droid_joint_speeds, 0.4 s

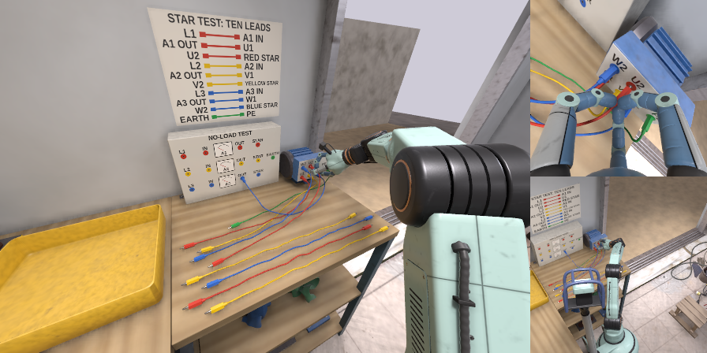R joints 43 18 80 64 58 -1, 605 -280 959, 74 23 -63, 34 -94 5, 4, tips 0 -12 133, 7 4 130, -10 5 134. Torso joints 40. Base. Head -24 30. Camera 99 173 1307, 79 -35 -51, -41 -91 0

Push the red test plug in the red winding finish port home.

[-0.04, 0.06, -0.11, -0.04, -0.01, 0.07, 1.00, 0.000, 0.004, -0.003, -0.009, -0.003, -0.007, 0.009, -0.006, -0.008, 0.000, 0.000, 0.000, 0.000, 0.00, 0.00]
